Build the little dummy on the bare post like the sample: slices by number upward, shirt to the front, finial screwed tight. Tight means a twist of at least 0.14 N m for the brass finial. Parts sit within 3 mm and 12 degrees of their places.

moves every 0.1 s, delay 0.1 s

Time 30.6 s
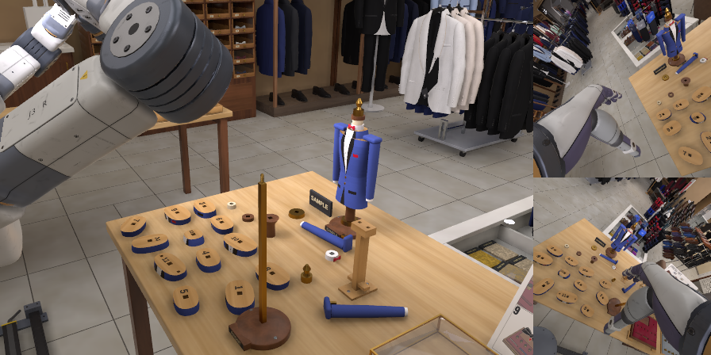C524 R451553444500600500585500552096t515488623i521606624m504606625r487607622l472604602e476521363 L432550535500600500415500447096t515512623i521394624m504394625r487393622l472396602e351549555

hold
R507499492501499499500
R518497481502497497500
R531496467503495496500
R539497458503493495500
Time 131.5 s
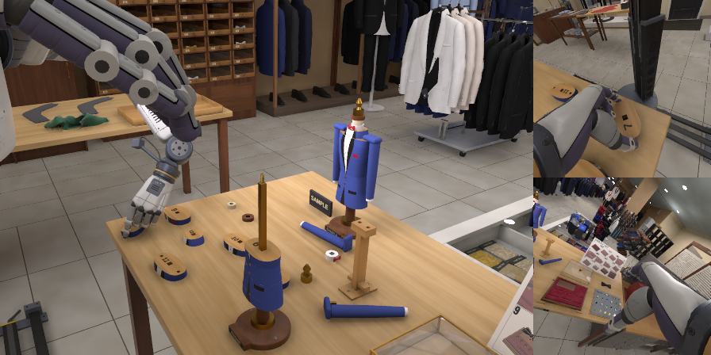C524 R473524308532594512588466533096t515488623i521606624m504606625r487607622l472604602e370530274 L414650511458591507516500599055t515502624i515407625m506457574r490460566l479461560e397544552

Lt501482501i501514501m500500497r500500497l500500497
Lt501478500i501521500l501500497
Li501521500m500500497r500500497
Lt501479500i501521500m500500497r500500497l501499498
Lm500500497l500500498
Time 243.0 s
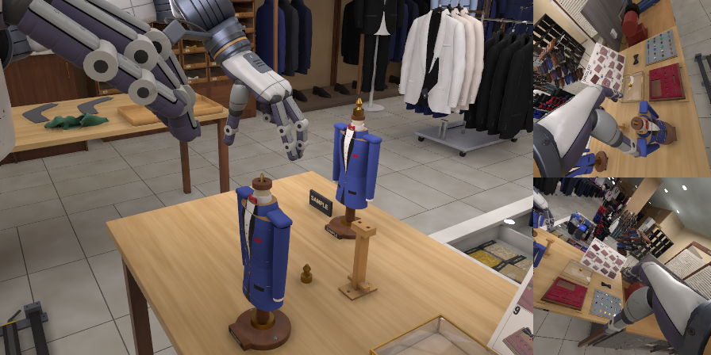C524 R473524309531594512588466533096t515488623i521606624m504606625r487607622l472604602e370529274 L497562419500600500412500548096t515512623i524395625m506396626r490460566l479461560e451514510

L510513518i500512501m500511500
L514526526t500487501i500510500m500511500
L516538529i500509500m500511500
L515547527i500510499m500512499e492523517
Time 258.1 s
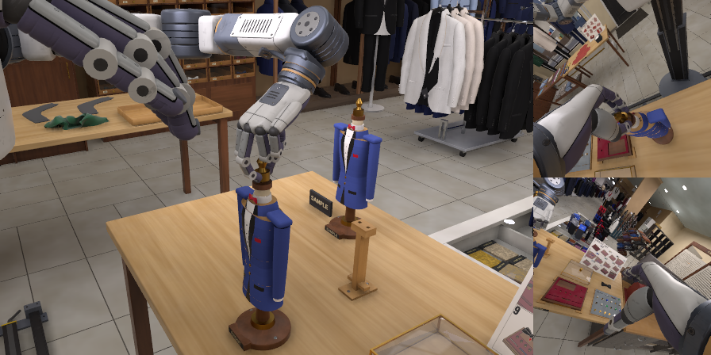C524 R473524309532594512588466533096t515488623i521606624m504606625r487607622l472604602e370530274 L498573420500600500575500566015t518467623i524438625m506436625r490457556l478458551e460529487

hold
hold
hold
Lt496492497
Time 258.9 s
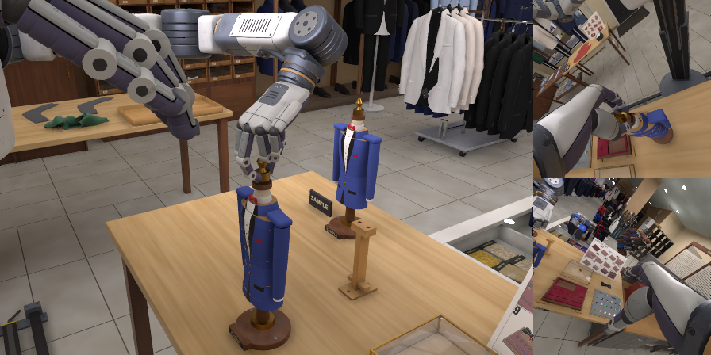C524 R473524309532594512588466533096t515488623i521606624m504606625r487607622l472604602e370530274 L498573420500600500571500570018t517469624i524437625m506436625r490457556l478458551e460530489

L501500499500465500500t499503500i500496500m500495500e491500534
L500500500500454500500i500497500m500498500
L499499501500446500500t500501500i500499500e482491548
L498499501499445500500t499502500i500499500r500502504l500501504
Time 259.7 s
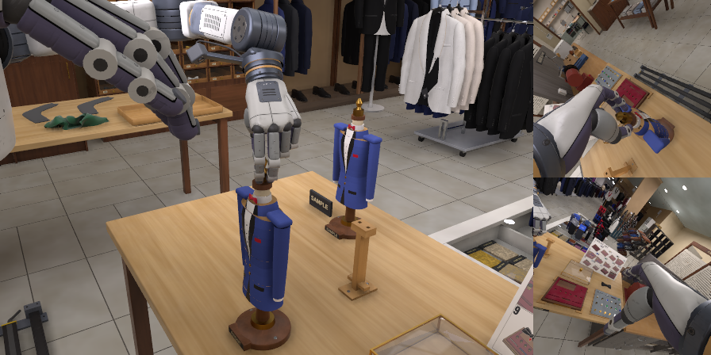C524 R473524309532594512588466533096t515488623i521606624m504606625r487607622l472604602e370530274 L498573419500600500466500594028t516475624i524432625m506432625r490459561l478460556e450518513

L499500499500457500500r500500502l500500502e499485498
L500500499500455500500r500500502
L501500499500453500500
L502499500500450500500r500501501l501500501
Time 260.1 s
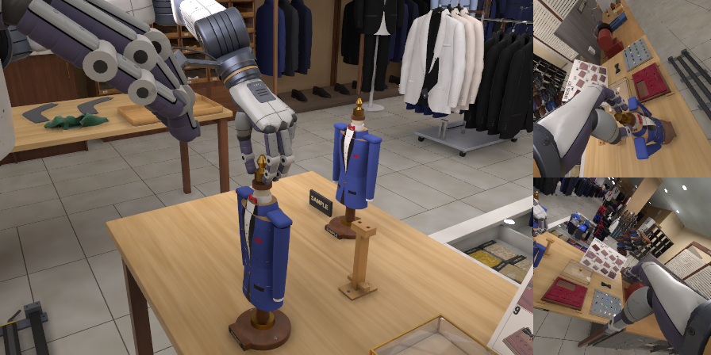C524 R473524309531594512588466533096t515488623i521606624m504606625r487607622l472604602e370530274 L497573419500600500420500560029t515475624i524431625m506431625r490459564l478461559e451513511

L501500499500447500500
L500500499500445500500r500501501
L500500499500444500500e516495453
L500500499501444500500
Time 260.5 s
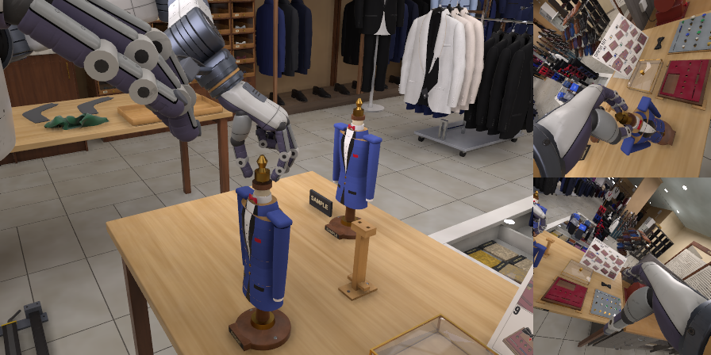C524 R473524309531594512588466533096t515488623i521606624m504606625r487607622l472604602e370530274 L498573419500600499400500496029t515475624i524431625m506431625r490460566l479461559e456511497

L501500500501444501500
L500500500501444501500e510503449
L500501500501444501500t500499500m500501500e505492448
L499500499501458501500t500495500i500503500m500505500e501487460
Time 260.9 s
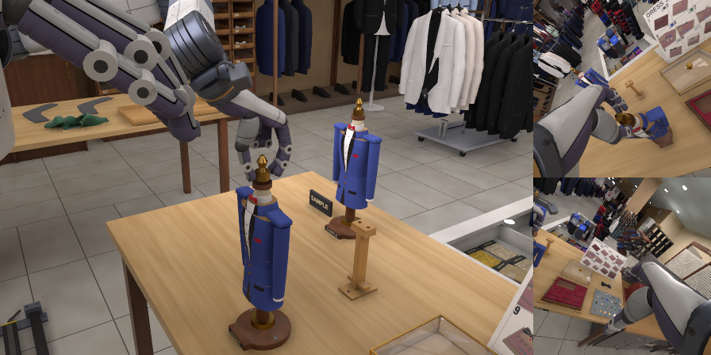C524 R473524309531594512588466533096t515488623i521606624m504606625r487607622l472604602e370530274 L498573419501600499429500430029t515475624i524431625m506431625r490460566l479461560e460511479

L499500499501481501500
L499499500500503501500t500495500i500503500m500505500
L499500502500516501500t500496500i500503501m499500500
L499500501500529500500i500503501m500500499
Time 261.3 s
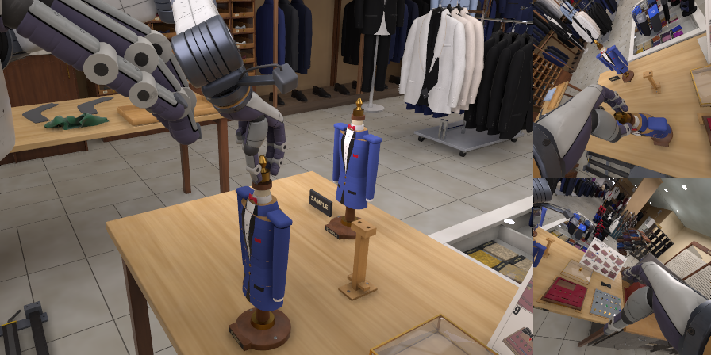C524 R473524308531594512588466533096t515488623i521606624m504606625r487607622l472604602e370530274 L498573419500600500445500417021t515470624i524434625m506434626r490460566l479461560e459508476

L499501500500542500500t499500500i500502500m500501500e494490533
L500500500500551500500t500495498m500504499
L500500501500555500500t500491497i499502498m500506498r500500497l500500497
L500500502500556500500t500487496i499504498m500507497l501500497e488502549
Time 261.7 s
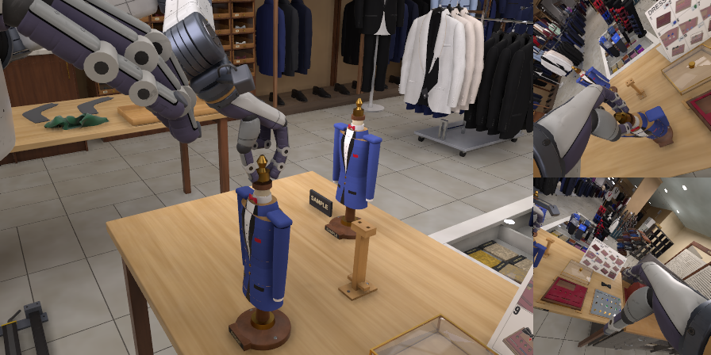C524 R473524308532594512588466533096t515488623i521606624m504606625r487607622l472604602e370530274 L498573418499600500409500458018t516469624i524437625m506435625r490460566l479461559e457506490

L500499502499556500500m500506498r500500497
L501499501499555500500r500500497l501499498e484505547
L501499501499555499500l500500498
L501499501499552499500r500500497l500500498e487504529
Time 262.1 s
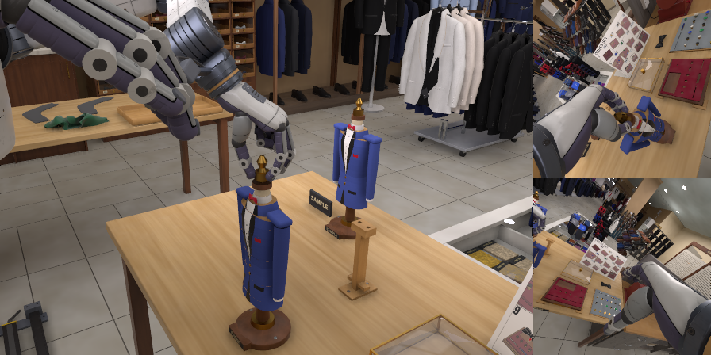C524 R473524309532594512588466533096t515488623i521606624m504606625r487607622l472604602e370530274 L497573419499600500404499529016t517468624i523438624m506436625r490460562l479460556e452508507

L502499501499547499500t498489497i500502500r500499497l500500498
L502499500499543500500
L502499500499541500500r500499497l500499498
L502499500499541500500e504537504
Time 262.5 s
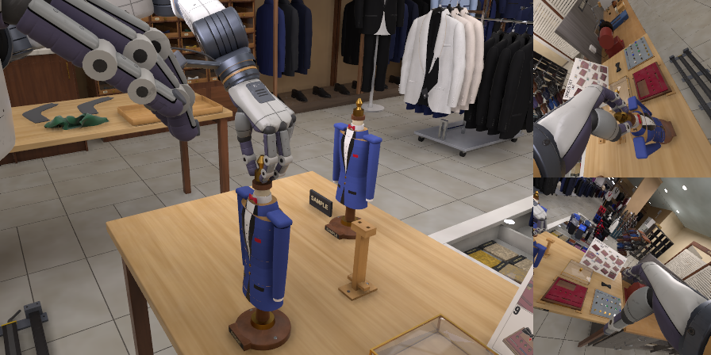C524 R473524309532594512588466533096t515488623i521606624m504606625r487607622l472604602e370530274 L497573419500600501439499579016t517468624i524438625m506436625r490459558l479460553e449512513

L503499500499543500500e507552498
L503499500499548500500r500499499l500499499
L503500499499552500500
L502499499500555500500
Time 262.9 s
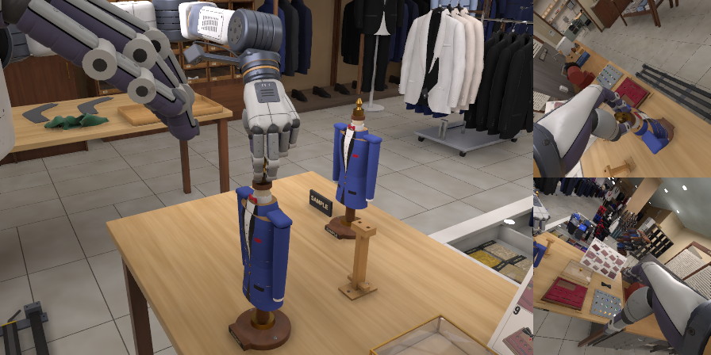C524 R473524309531594512588466533096t515488623i521606624m504606625r487607622l472604602e370530274 L497573420500600501493499600016t517468624i524437625m506436625r490458557l478459552e453528509

L502499498500556501500t497490497i499503499r500499499
L502500498500557501500e518504445
L501500498499550501500t498493498i499502499m500504499e515494449
Lt499499500i500501500m500501500r500501500
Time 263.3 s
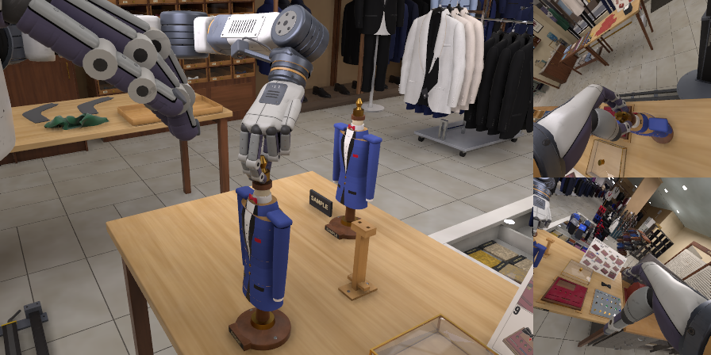C524 R473524309532594512588466533096t515488623i521606624m504606625r487607622l472604602e370529274 L498573420500600500561500579016t517468624i524437625m506436625r490457556l478458551e459530491

L500499498500505501500t500502500i500499500m500498500
L500499498500488500500t500503500i500496500m500496500
L500499499500477500500t500504500i500495500m500495500
L500500500500463500500i500497500m500497500
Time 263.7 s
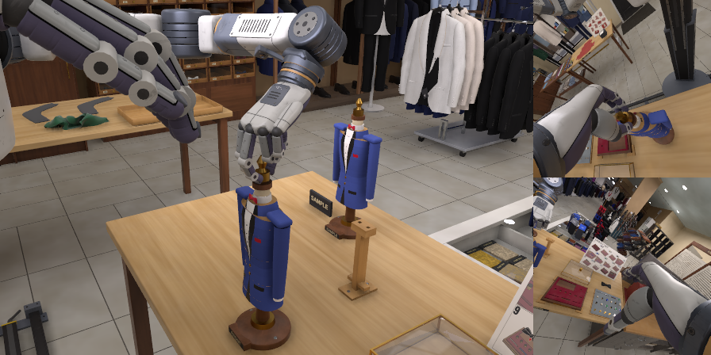C524 R473524308531594512588466533096t515488623i521606624m504606625r487607622l472604602e370530274 L498573419500600500565500576023t517471625i524434625m506433625r490458556l478458551e459530492

L499500501500452500500e485494546
L499500501500446500500t499502500r500501504l500500502
L499499501499446500500t498502500i500499500l500501503
L499499500499449500500r500501507e484476531
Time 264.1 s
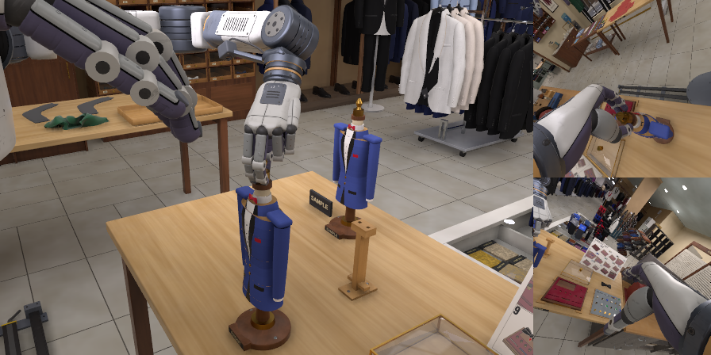C524 R473524309532594512588466533096t515488623i521606624m504606625r487607622l472604602e370530274 L498573419500600501509499600027t517474625i524432625m506431625r490459558l478459552e453527508

L499499499499453500500l501502505e487468521
L500500499499456500500r500501503
L500500499499458500500r500500502l500500503e495468501
L500500499499458500500r500500502l500500502
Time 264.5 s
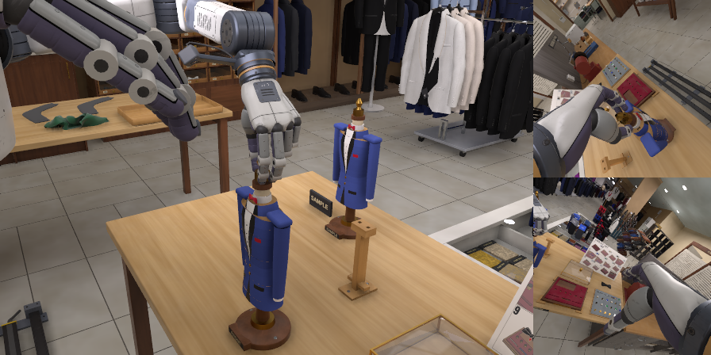C524 R473524308532594512588466533096t515488623i521606624m504606625r487607622l472604602e370530274 L498573419500600500450500587029t516475625i524431625m506431625r490460564l479461558e449515513

L499499499500457500500e502473486
L500500500500455500500
L501500499500451500500
L501501499500447500500e513489465
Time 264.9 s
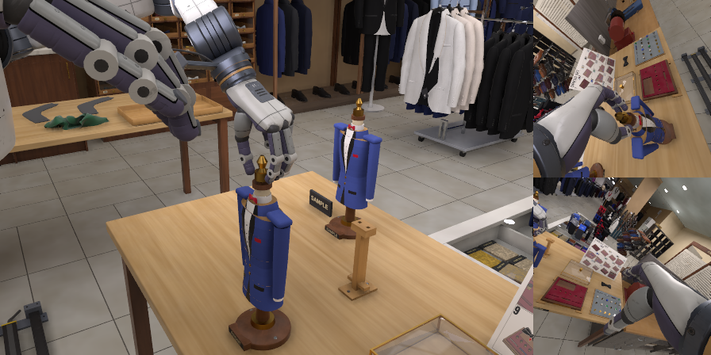C524 R473524309531594512588466533096t515488623i521606624m504606625r487607622l472604602e370530274 L497573419500600500412500547029t516475625i524431625m506431625r490460566l478461559e451507507

L501500499500445500500
L501499499501445500500e514491452
L500500499501444500500
L500500499501444500500e512501447
